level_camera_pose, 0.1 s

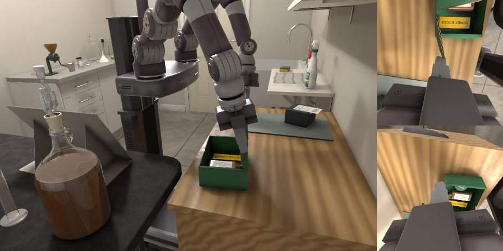R 129 321 585, 23 97 4, -97 23 4, 0. L 211 328 945, -8 94 -33, -93 5 37, 0. Base. Camera 519, -2 40 92, 100 5 0
R532580396523597504403523504000 L553582486492594467407505537000 B500500500

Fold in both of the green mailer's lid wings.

R528580400523597505403522504000 L548582485492594467407505537000
